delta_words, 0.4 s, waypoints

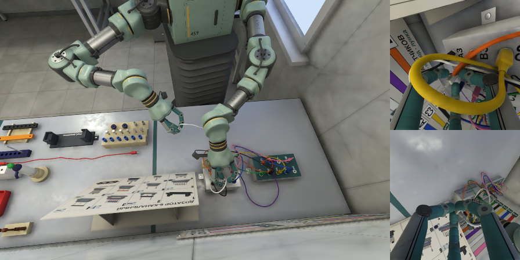R -72 628 327, 54 79 -29, 69 -61 -38, 4, tips 0 -8 143, 11 3 143, -11 3 143. L 107 678 132, 19 79 -58, -29 61 74, 23, tips 0 18 145, 19 -11 146, -18 -9 146. Base. Camera 777, 0 89 45, 100 0 0

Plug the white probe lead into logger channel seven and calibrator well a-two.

R right 0 open 8t500500499i472497481m528497482 L left 2 up 14 away 1 close 2t500499501i496501501m503500500 B500500500
